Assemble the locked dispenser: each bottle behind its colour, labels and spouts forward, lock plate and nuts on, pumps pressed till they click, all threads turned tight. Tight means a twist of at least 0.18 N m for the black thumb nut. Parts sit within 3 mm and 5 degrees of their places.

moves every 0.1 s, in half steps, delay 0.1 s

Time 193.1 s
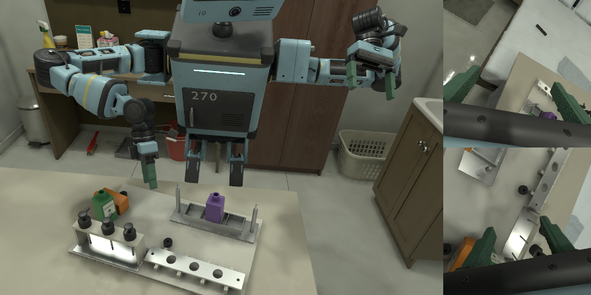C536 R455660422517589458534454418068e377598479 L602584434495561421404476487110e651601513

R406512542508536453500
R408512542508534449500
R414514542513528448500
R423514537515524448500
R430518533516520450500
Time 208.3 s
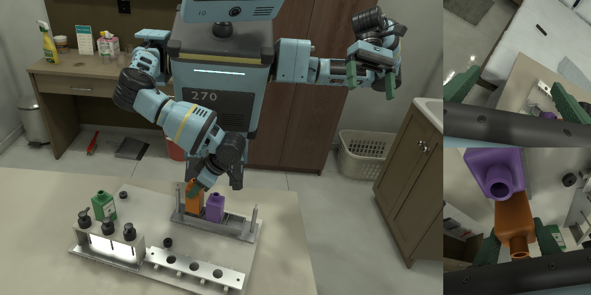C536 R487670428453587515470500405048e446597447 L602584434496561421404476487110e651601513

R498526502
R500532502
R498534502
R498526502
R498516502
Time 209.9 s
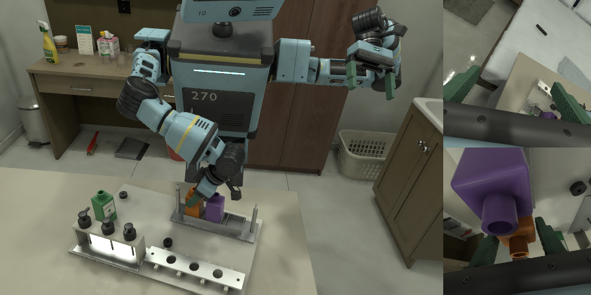C536 R487677428451586516469500405055e448602447 L602584434495561421404476487110e651601513

R488418500494508501500
R464424497477524501500
R440446496461540502500
R416468493449554500500
R402482492441564498500e398450528
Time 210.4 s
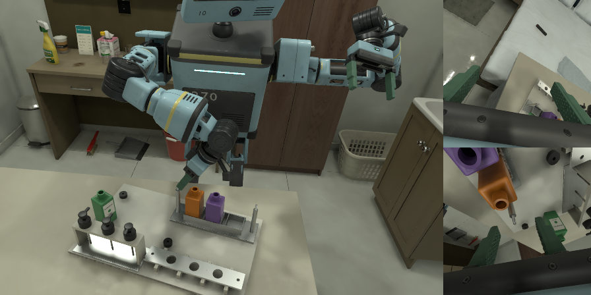C536 R480660427453588510454485413055e437589448 L602584434495561421404476487110e651601513

R397494493438568493500
R399502494439568490513
R399510494440570486500
R399516494441570480500
R397520493442570476500
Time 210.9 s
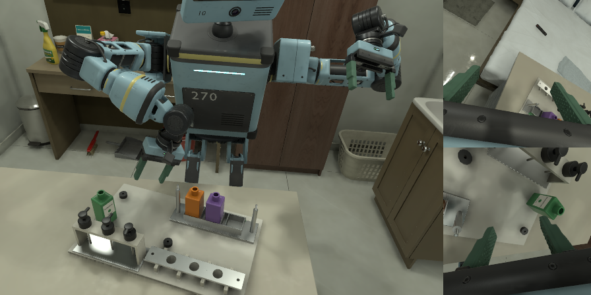C536 R452658425460590486413457475068e408581458 L602584434495561421404476487110e651601513

R397520493444570472500e396524570
R403520494447568469500e402528578
R411520496451560470500
R433520497464546476500
R457518499479528483500
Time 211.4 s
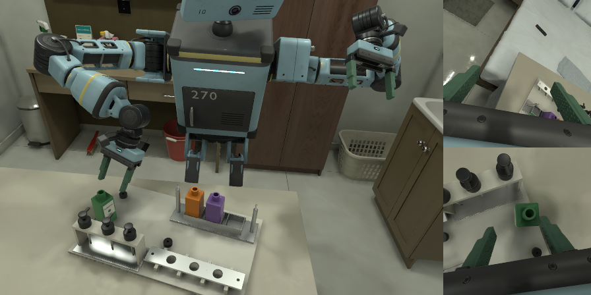C536 R426663423468587463413489548068e380588478 L602584434495561421404476487110e651601513

R480506496489514492500
hold
R500500500
hold
hold
hold
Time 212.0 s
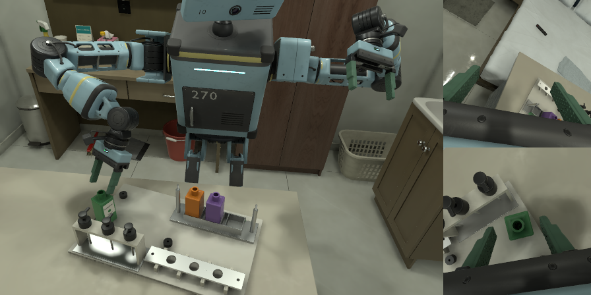C536 R420666423470586459420501560068e375592483 L602584434495561421404476487110e651601513

R501510496500498500500
R497522493500496500500
R494538491500494500500
R494550489498494500500e499536494
R494552491e499538494
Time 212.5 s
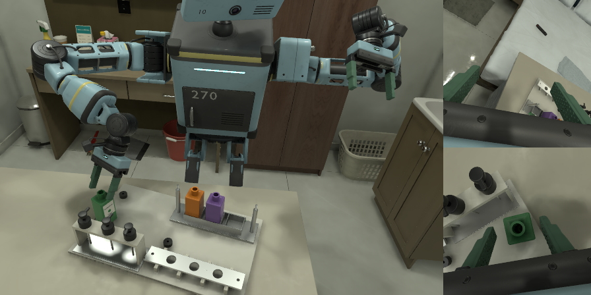C536 R419672421471586458418501558068e375594483 L602584434496561421404476487110e651601513

R493546493
R497526493
R498520500
hold
R500502500
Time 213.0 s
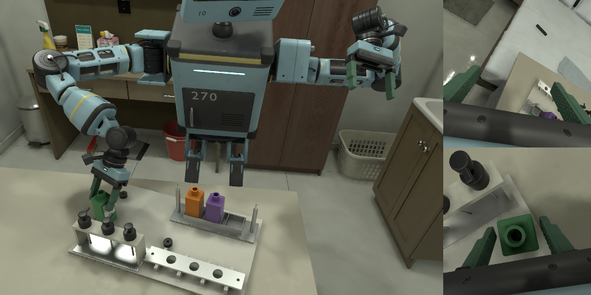C536 R418681420472586457418502557068e375601481 L602584434496561421404476487110e651601513

R500500500500500500495
hold
R500500500500500500495
hold
R500500500500500500495
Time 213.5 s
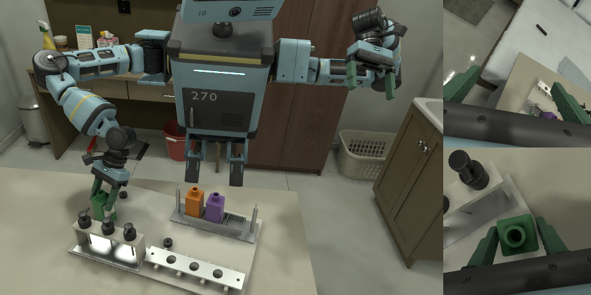C536 R418681420472586457418502557058e375601481 L602584434495561421404476487110e651601513

hold
R500500500500500500495
hold
R500500500500500500495
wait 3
R502486500
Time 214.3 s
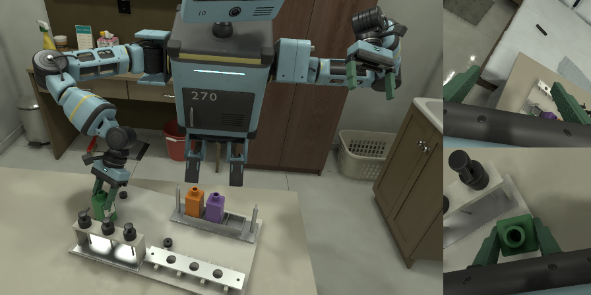C536 R418681420472586457418502557048e375601481 L602584434495561421404476487110e651601513

R506468499502496500500
R523450497504488501500
R544440497508480500500
R568440496512468500500e520458480
R585446495515458499500e528458471
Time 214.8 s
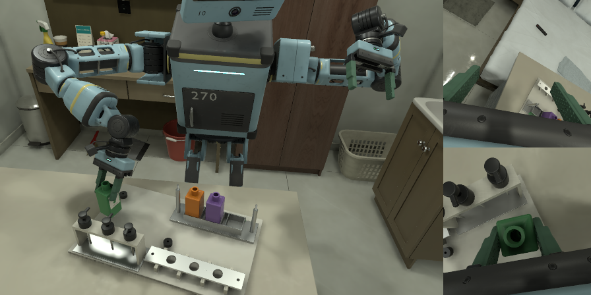C536 R425670419477588458412499547048e376596481 L602584434496561421404476487110e651601513

R593448495515454497500e535460468
R595450497515454497500
R595444493511452496500
R595452497511452498500
R595448495507452497500
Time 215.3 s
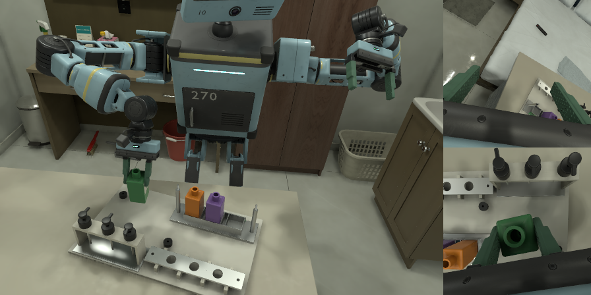C536 R450655418496593463400497505048e385586473 L602584434496561421404476487110e651601513

R597450495505450495500e542474472
R599456496504450493500e544476472
R601464494501448494500
R603478495501446494500
R607488495500444492500
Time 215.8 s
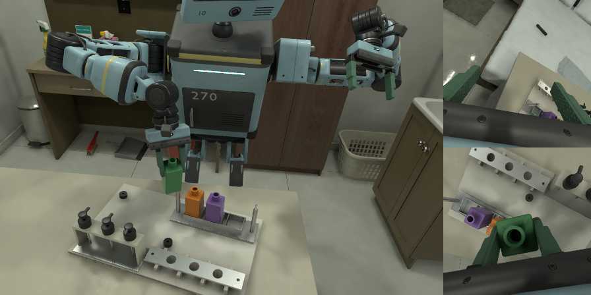C536 R478643417516594469410501457048e397580464 L602584434496561421404476487110e651601513

R609494496496444491500
R609498496492444490500
R611500496490444488500e558524467
R607504495490446488500e561524470
R597518497488452487500
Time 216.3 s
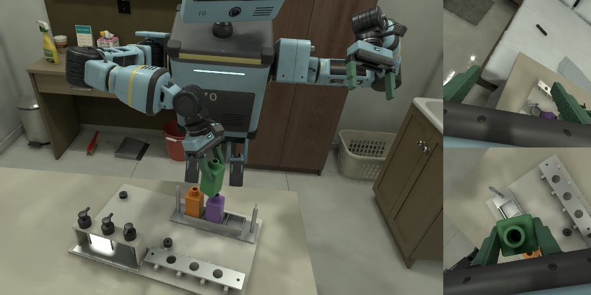C536 R508642417538590479444504417048e413586455 L602584434496561421404476487110e651601513

R582538496488458489500
R560564498491470492500
R535582499495482495500
R514588501496492497500
R504580503
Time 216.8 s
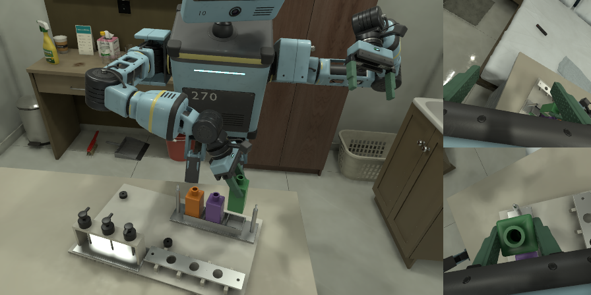C536 R525658416550586485470501404048e425598449 L602584434496561421404476487110e651601513

R500556502
R498532500
R498512500
hold
R500502500
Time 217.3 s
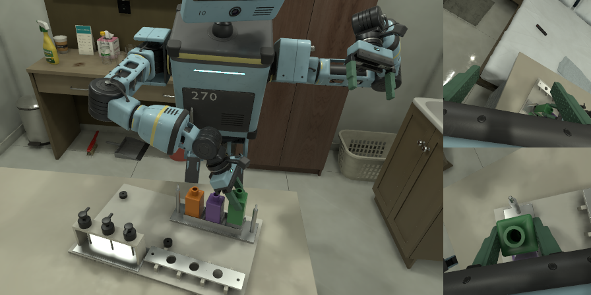C536 R525668416550585485470500404048e426606448 L602584434495561421404476487110e651601513

R500500500
R500500500
R500502500
R500508500
R500514500
R500520500500502500500
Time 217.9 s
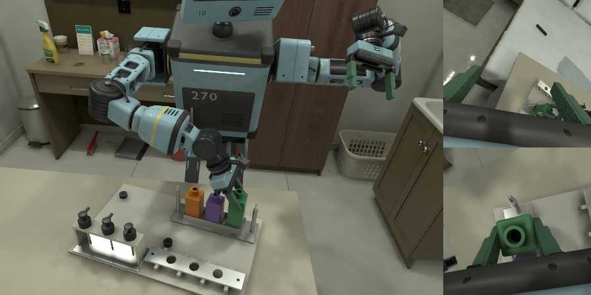C536 R525669416550585485470500404048e426606448 L602584434495561421404476487110e651601513

R500524500e504506499
R500526500
R500526500
R500524500
R500516500
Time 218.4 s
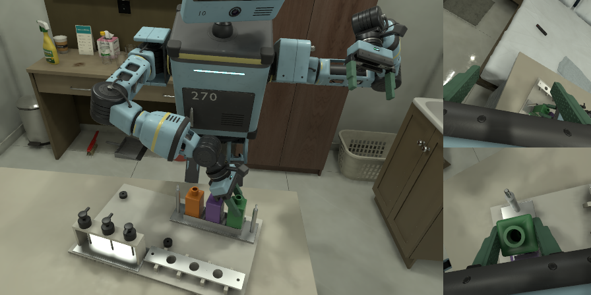C536 R525676416550585484470500405048e427609448 L602584434495561421404476487110e651601513

R500510500
hold
hold
hold
R500502500500500502510
R500502500500500502507
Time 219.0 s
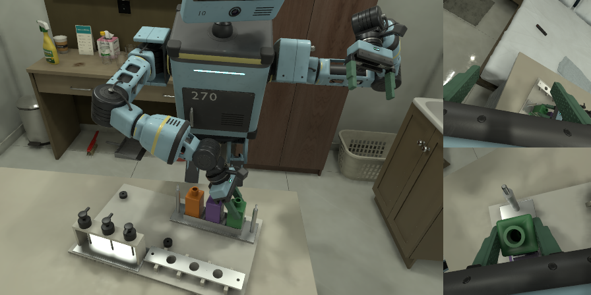C536 R525678416550585484470500405048e427611448 L602584434496561421404476487110e651601513

R500502500500500500500
hold
R500492500
R500476500
R498452500
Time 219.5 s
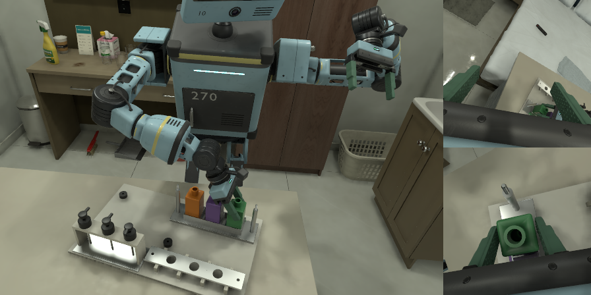C536 R525678416550585484470500405055e427611448 L602584434495561421404476487110e651601513

R496426501
R483418505493504503500
R463424513484510509500e467426512
R443438519475516511500
R427450526471522514500
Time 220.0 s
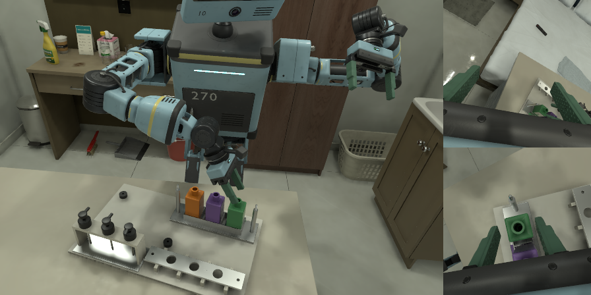C536 R521660418547586478466494406055e422598449 L602584434495561421404476487110e651601513

R429464526473520513515
R449474518480514510500
R472486508487508505500
R489496502
hold
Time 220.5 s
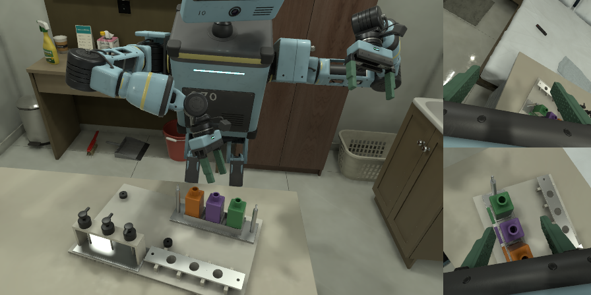C536 R506651423534582453455471416070e413587454 L602584434495561421404476487110e651601513

hold
hold
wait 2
R500500500 B500498495
B501494482
B502489464
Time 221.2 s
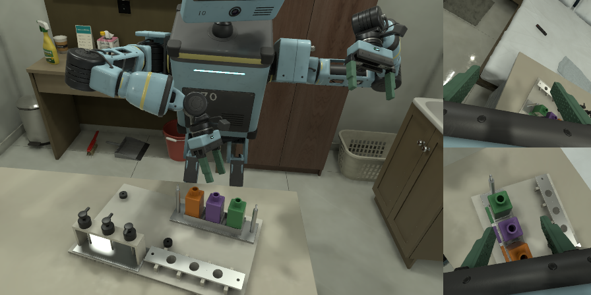C536 R505651423533582453454470416070e412587455 L602584434495561421404476487110e651601512

B503485449
B503483441
B503482439
B502484445
B502488458
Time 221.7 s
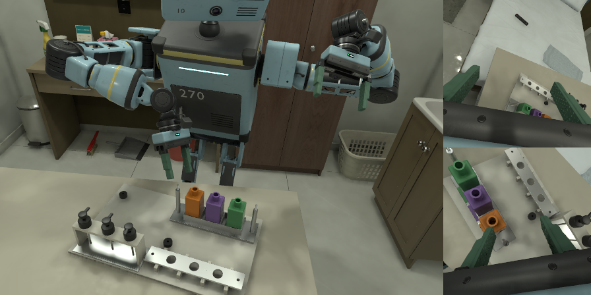C536 R475651425524582448440471426070e390587473 L572584417481561423403476505110e636601485

B501493476
hold
hold
hold
hold
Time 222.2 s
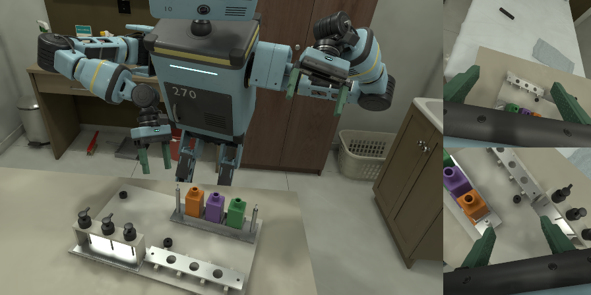C536 R462651427520582446434471431070e381587483 L559584412474561425404476513110e627601474

hold
L501514494
L505534487
L505560475502498500500
L505580466504498503500
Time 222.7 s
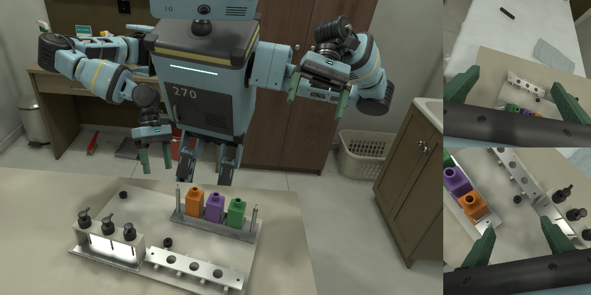C536 R463651428520582446434470431070e381587483 L559588411474561425404476514110e626606472

L499594465505496503500
L493598464507494504500
L485600462509492504500
L479598463511492506500
L473596464515490507500
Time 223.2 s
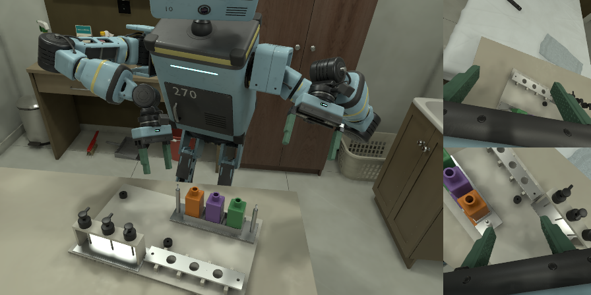C536 R463651427520582446434470431070e381587483 L558612401475565428404472508110e621629469

L466596465517488508460e486520489
L460592465518484510460e475524474
L453590468522482511460e461534461
L447586469524478511471e443544451
L441584471526476512500e427554448
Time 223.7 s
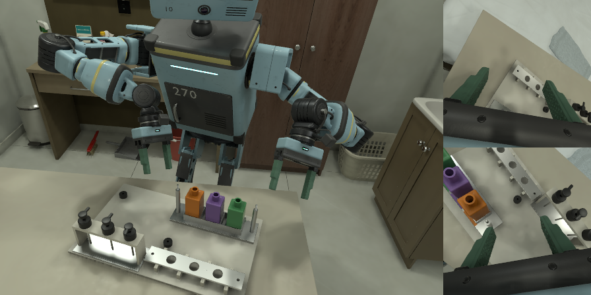C536 R463651427520582446434470431070e381587482 L548638391478574436407464490077e615637465

L432578474529474510500e415554448
L427576477531470510500
L423570478531466510500
L422568482533464509500
L418562481533462507500
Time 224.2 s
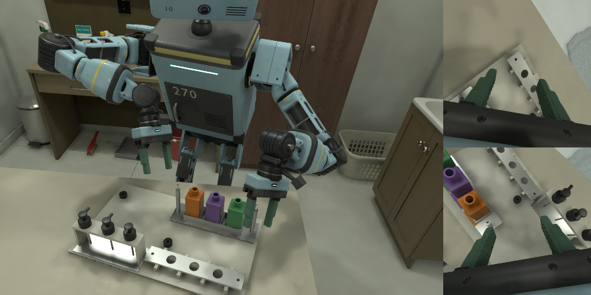C536 R463651427520582446434470431070e382587483 L530660384485587454418462456062e591650451

L416558483534460505500
L413556484536456503500
L413554486536452501500
L417550487533452497500
L420546490532454494500
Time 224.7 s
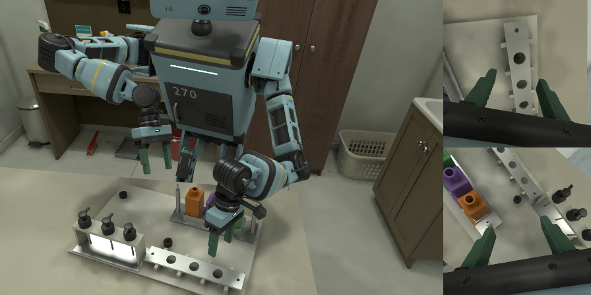C536 R463651427520582446434470431070e382587483 L507676379494598481446480418062e560653440

L440534494524464495500
L462524496515476497500
L482512496508488500500
L495502497502496500500
hold
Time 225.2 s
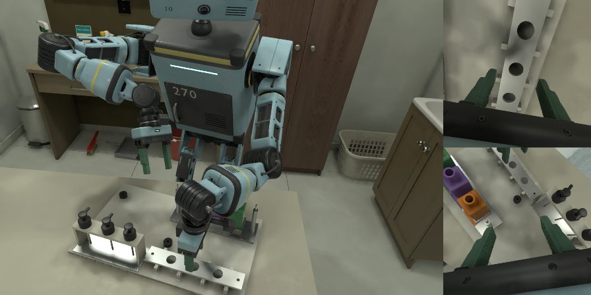C536 R462651427520582446434470431070e382587483 L492684377501600500472500404062e539647436

L502500500
hold
L500502500
L500508500
L500516502
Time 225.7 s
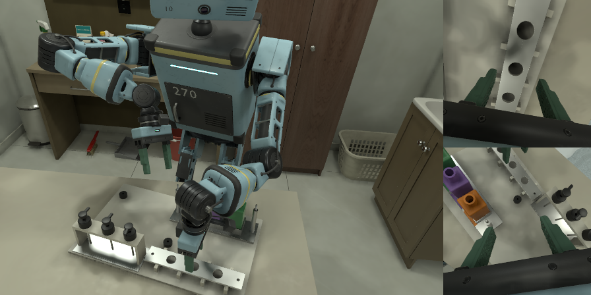C536 R463651427520582446434470431070e381587483 L493684377501600500472500404062e540647436

L501528504
L501538504500502500500
L502540502
L500534500
L498524500
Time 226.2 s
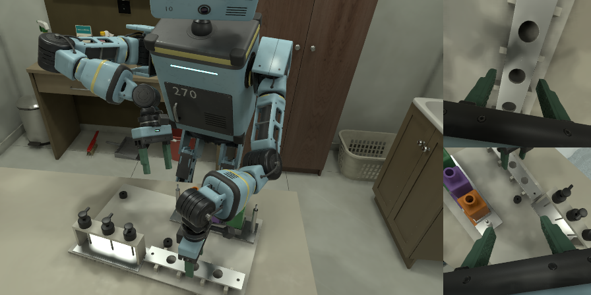C536 R463651427520582446434470431070e381587483 L493692378501600500471500404062e540650438

L500512500
L500504500
hold
L500500500500500500460
L500500500500500500460
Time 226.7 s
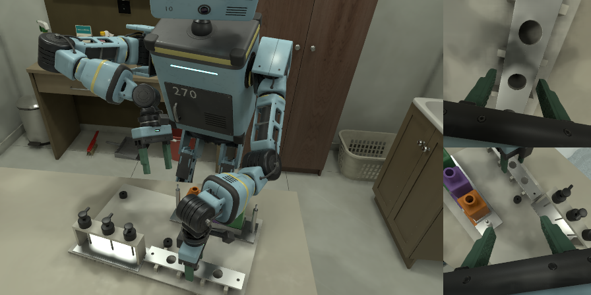C536 R463651427520582446434470431070e381587483 L493695378501600500471500404062e540651438

L500500500500500500460
L500500500500500500490
L500500500500500500490
L500500500500500500490
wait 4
L500486500
L500468500
L498440500500500500500
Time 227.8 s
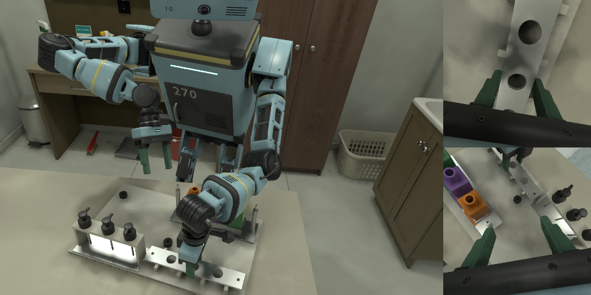C536 R463651427520582446434471431070e381587483 L493695378501600500471500404047e540651438

L500420502
L505416513
L511424527e523486488
L516440550e562482484
L522456572e590476482
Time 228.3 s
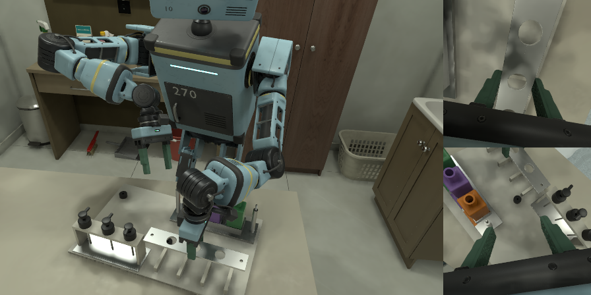C536 R462651427520582446434471431070e381587483 L494675381501600499471500404047e542646435

L529468588e596476489
L530472594e587478495
L530474594e573480501
L530480592e564484505
L527488587e560480506
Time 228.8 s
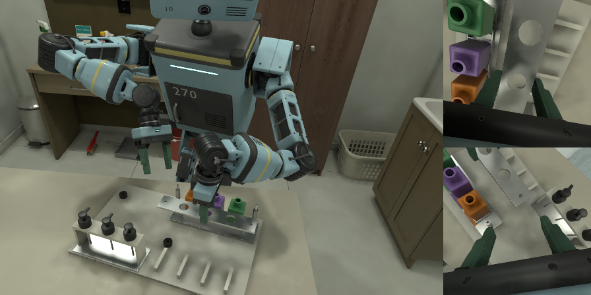C536 R463651427520582446434471431070e381587483 L501666403501600498471499404047e565641433

L524500581e554478505
L518506561e542476503
L510508539e529480500
L505504517e515486499
hold
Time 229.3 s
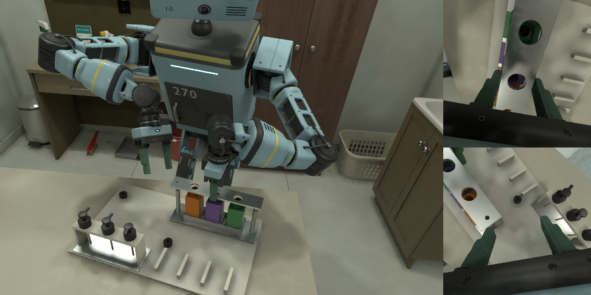C536 R463651427520582446434470431070e381587483 L506665421501600499471499404047e578635434

L500500500
hold
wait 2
L500504500
L500508502500498500500e504492499
L500514502e509488498
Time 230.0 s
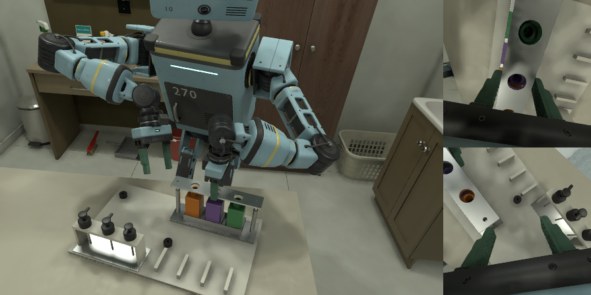C536 R463651427520582446434470431070e381587483 L506666422500600499471499404047e579635434

L498518500e508492500
L500524500e508496502
L500526500502500502500e510496502
L500522500e510496502
L500520500e506496501
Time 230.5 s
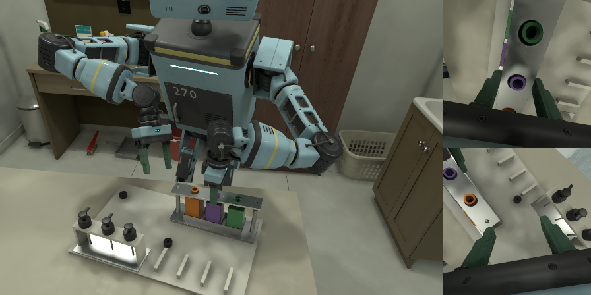C536 R463651428520582446434470431070e381587483 L506670422500600499472499404047e580632434

Le504500501
hold
hold
hold
L500514500
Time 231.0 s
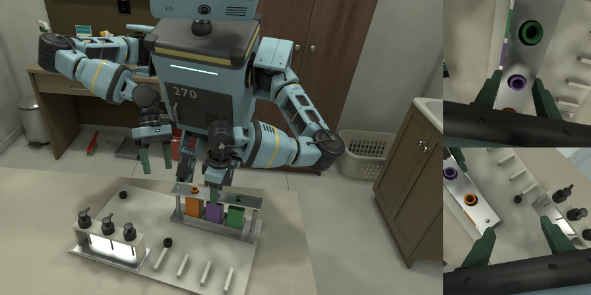C536 R463651428520582446434470431070e381588482 L506670422500600499472499404047e581631434

L500506500
L500492500
L500478500e501480494
L500472500e502470492
L500480500e501474494
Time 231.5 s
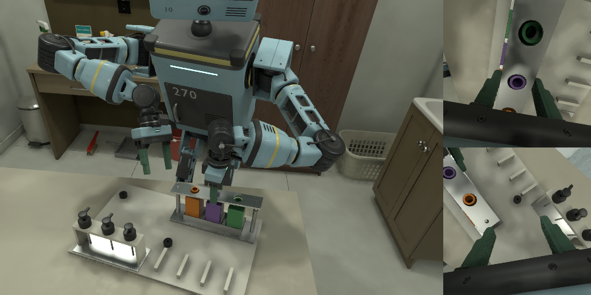C536 R463651427520582446434471431070e381587482 L506669422500600500472500404047e581629433

L500490500e501486496
hold
hold
hold
L500502500501500504500
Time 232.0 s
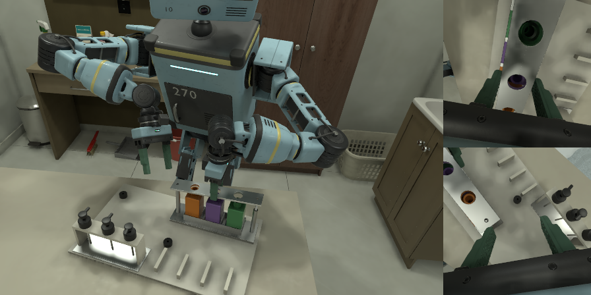C536 R463651427520582446434470431070e381587482 L506666422500600500472500404047e581626432

L500506500502502509500
L502512500504502511500
L502518500504500509500
L500524500
L500524500
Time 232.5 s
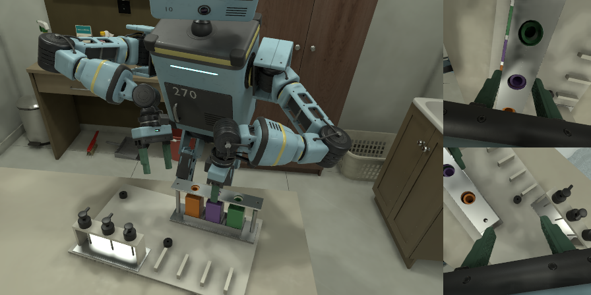C536 R463651427520582446434470431070e381587483 L506669422493600502471500404047e585627434

L500518500
L500512500
hold
hold
L500504502500500500511
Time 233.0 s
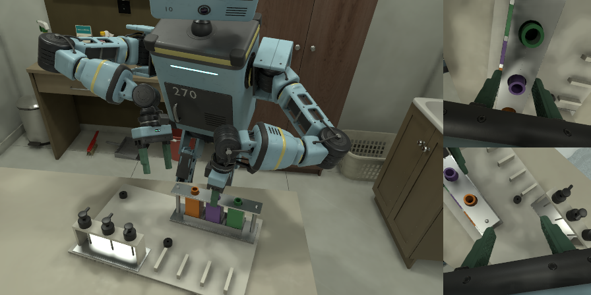C536 R463651427520582446434470431070e381587483 L506673422493600502471500404047e585629435

hold
L500502500
hold
hold
L498486500
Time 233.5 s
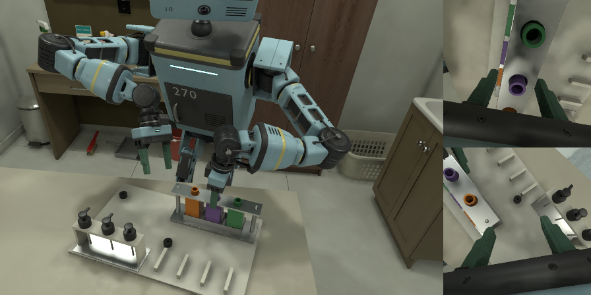C536 R463651427520582446434470431070e381587482 L506673422493600502471500404058e585629435

L496470497502498500500
L484460489502482498500
L468460479503464496500
L446474466503444496500
L432496455503426495500
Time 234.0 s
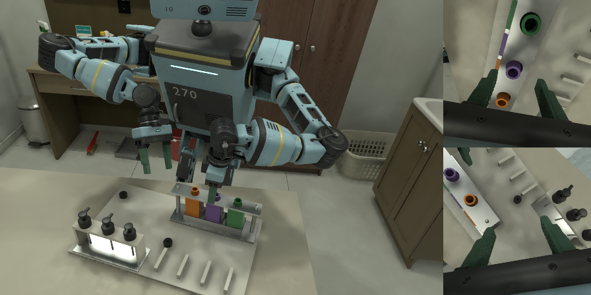C536 R463651427520582446434470431070e381587482 L503665419493600502485501401058e580627432

L428520455502422492500
L430538455501424494480
L435558458501428496500
L439570461499432496500e430524502
L442574464499436496500e431522506
